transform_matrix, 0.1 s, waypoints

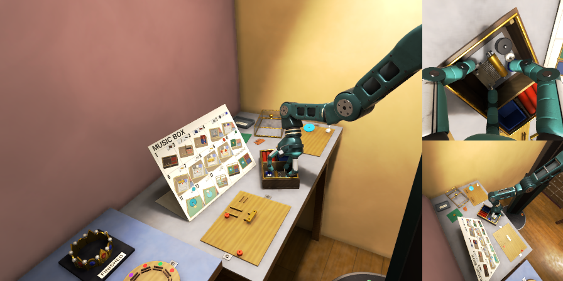R 281 -379 38, 27 -11 -96, 9 -99 14, 63, tips 0 -40 152, 34 20 153, -34 20 153. Base. Camera 727 496 734, -17 -86 -48, -96 25 -10
matrix: 0.959 0.093 0.269 0.281 0.126 -0.986 -0.110 -0.379 0.255 0.139 -0.957 0.038; gripper: 0.063; thumb: 0.000 -0.040 0.152; index: 0.034 0.020 0.153; middle: -0.034 0.020 0.153
base: 0.000 0.000 0.000

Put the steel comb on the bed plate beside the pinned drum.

matrix: 0.958 0.089 0.273 0.281 0.149 -0.967 -0.209 -0.381 0.245 0.241 -0.939 0.069; gripper: 0.065; thumb: 0.000 -0.041 0.152; middle: -0.036 0.021 0.153
